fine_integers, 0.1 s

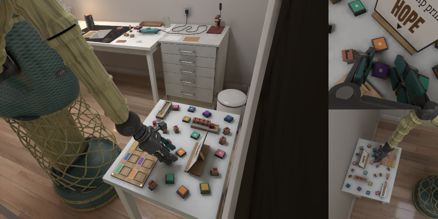R 779 -144 790, 48 24 -84, 45 -89 0, 44. Base. Camera 991 -582 1427, -33 70 -64, 93 35 -10
77872,-14355,79021,-28186,-6714,-8249,4405,0,0,0

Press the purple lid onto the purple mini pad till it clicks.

77855,-14362,78983,-28193,-6718,-8258,4404,18,0,1
